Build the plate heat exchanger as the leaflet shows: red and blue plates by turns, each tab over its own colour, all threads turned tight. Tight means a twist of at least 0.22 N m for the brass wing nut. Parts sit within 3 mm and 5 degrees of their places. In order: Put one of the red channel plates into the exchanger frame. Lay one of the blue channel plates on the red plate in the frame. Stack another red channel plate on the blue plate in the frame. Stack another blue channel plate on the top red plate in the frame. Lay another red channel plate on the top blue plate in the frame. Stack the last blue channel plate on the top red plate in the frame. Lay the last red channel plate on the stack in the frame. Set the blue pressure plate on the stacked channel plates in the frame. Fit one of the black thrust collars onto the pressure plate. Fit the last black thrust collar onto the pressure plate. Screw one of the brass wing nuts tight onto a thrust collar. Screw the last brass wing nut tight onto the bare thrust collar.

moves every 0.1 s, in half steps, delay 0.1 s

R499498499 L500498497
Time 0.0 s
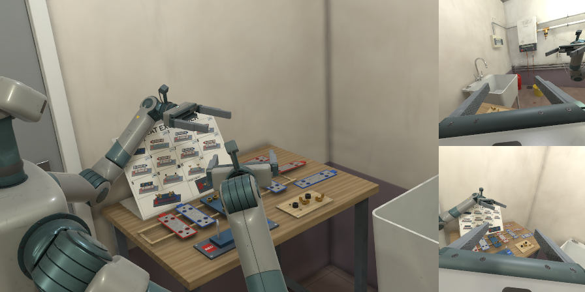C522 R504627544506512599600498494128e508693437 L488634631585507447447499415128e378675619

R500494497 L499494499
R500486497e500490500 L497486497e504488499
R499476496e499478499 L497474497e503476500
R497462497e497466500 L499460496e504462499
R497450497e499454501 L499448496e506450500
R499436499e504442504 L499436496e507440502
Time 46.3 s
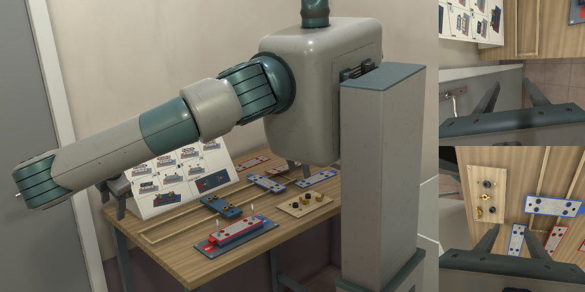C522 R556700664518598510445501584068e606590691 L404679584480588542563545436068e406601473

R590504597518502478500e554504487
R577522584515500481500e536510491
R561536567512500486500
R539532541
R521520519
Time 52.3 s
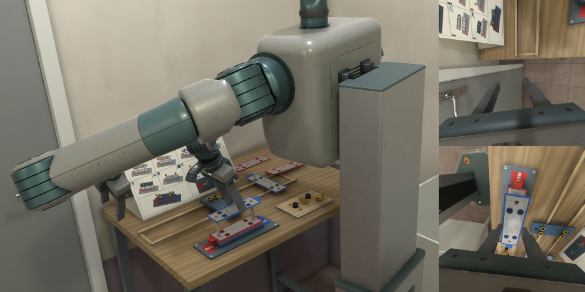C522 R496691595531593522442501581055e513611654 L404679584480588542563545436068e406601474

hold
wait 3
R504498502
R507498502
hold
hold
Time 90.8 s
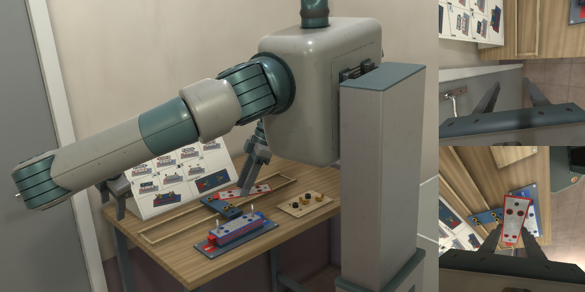C522 R500687611457590492520501402055e567602688 L404679584480588542563545436068e406601474

R477500439497450500500e458492490
R480500442497452500500e458490490
R483502444499456501500
R479506440499464501500
R477512439499474501500
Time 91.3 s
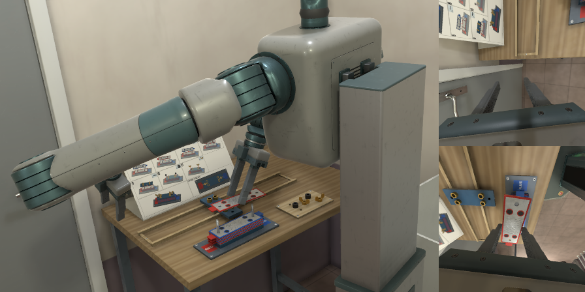C522 R495688600461590478549500413055e557600686 L404679584480588542563545436068e406601474

R481516451
R491516473
R499512490500498500500
hold
hold
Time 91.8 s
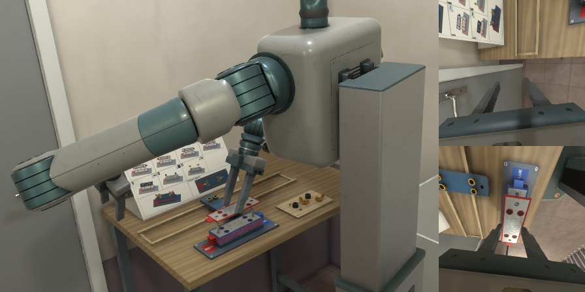C522 R492691591464589474559500419055e549603682 L403679584480588542563545437068e406601473

hold
hold
hold
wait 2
R506498500
hold
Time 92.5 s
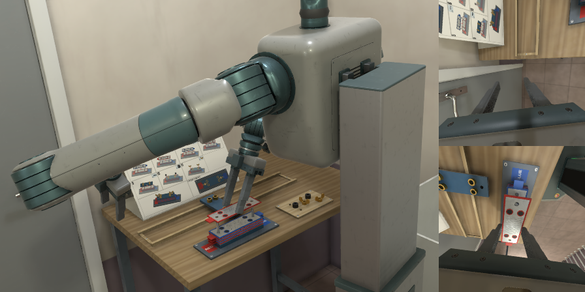C522 R492691591464589474559500419055e548603682 L403679584480588542563545437068e406601473

hold
R503498500
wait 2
R500504500
R500510500
R500516500
R503518500
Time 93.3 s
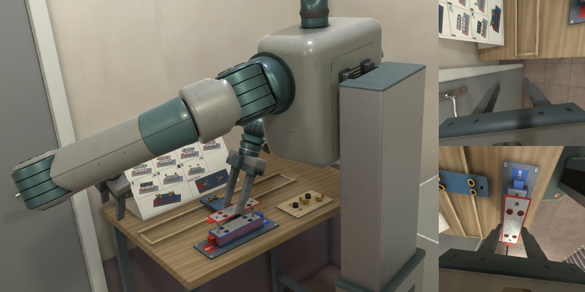C522 R492692592464589474559500419055e549603682 L403679584480588542563545437068e406601473

R503520500
R504522499
R504522499
R503522500
hold
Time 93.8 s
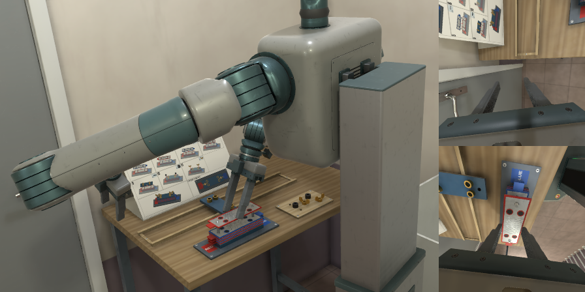C522 R492696591464589474559500419055e549607681 L403679584480588542563545436068e406601473

R503508500
hold
hold
hold
R501514499
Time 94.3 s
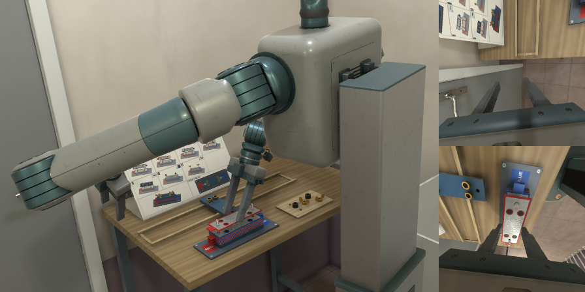C522 R492698592464589474559500419055e550608681 L403679584480588542563545437068e406601473

R501526499
R503530500
R503524500
R503514500
hold
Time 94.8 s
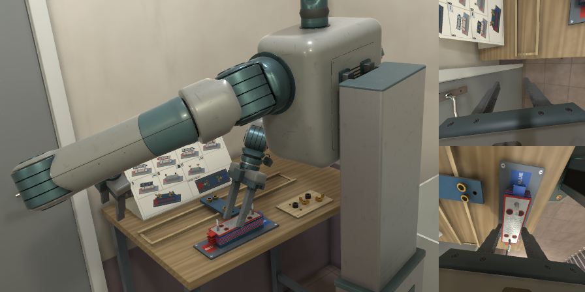C522 R492703592464589474559500419055e550611680 L403679584480588542563545436068e406601473

hold
hold
R503500500500500500513 L532504519503486494503
R503494503 L561510541506472489500
R505474514501502501500 L586516559507460485500
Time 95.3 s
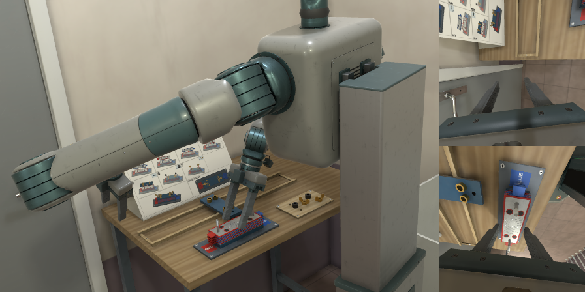C522 R492704591464590474559500419068e550612680 L405680586480588542566544439071e406601474

R509450536504502502500 L595518565509456483500
R518440568510504502500 L596516566509456483500
R527442601514506503500 L595516565509456483500e517568594
R532448621518508505500 L595516565509456483500e523568597
R533452631520510503500 L596518563509456483500e530568598
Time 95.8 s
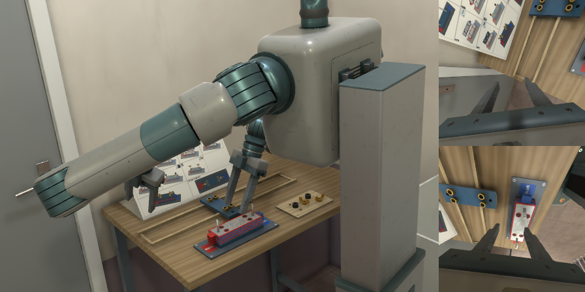C522 R494695603462590480557505418068e556603685 L424684599478588541586538465071e408615491

R533454634520510503500 L596518563509456483500
R533456634520510503500e586418529 L596518563510454482500
R531454634520510503500e589422523 L593516563510454482500
R532454632521508502500e589426518 L593516563510456482500
R532454632521508502500e592432512 L593516563509456483500
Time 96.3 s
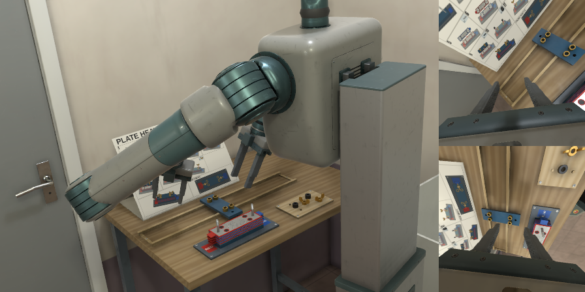C522 R501685631459591495551518416068e574587692 L443688612476589539596527497071e415629510

R533454634523510503500e596438508 L593518563510456485500
R532456635523510503500e593446502 L595518562510456485500
R532462632523510503500e586458495 L593518560512456483500
R527484618520510503500e571478496 L592518559512456483500e571538587
R522508595516508502500e555504494 L589520559512456483500e559514591
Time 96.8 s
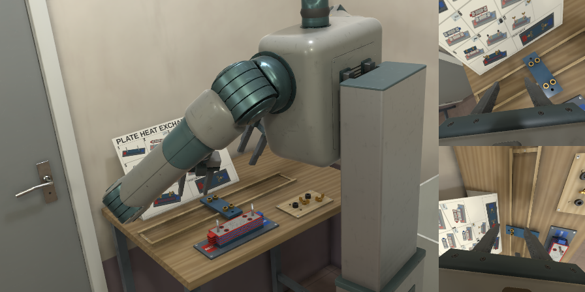C522 R507677659457589511545532417068e595575694 L462692626475589538595515529071e430643529

R514516561 L581520556512458486500e543494592
L572524550510460488500e536484584
L563538540509466489500e529482571
L553548532507472490500e525482559
R500498497 L535540519506482492500e516488537
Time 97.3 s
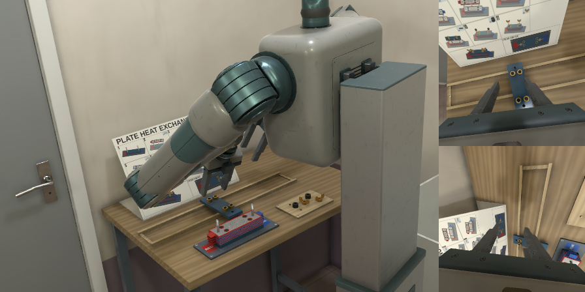C522 R510679670457588517542537417068e602575693 L478698637472589536583504555071e440644547

hold
L506508503
L501500499
hold
hold
hold
